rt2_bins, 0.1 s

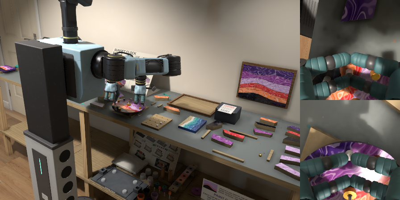R 449 -88 43, 0 0 -100, -86 -51 0, 2, tips 19 -10 109, 19 8 109, -19 6 108, -19 -6 108. L 369 60 46, 0 0 -100, 93 36 0, 0, tips 19 7 109, 19 -6 108, -19 -7 108, -19 7 108. Base. Camera -676 -919 649, 77 52 -38, 57 -82 4

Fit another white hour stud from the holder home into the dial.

0 128 128 128 128 128 128 254 128 128 128 128 128 128 128 128 128 128 128 128 128 128 128 128 128 128 255 128 128 128 128 128 128 128 128 128 128 128 128 128 128 128
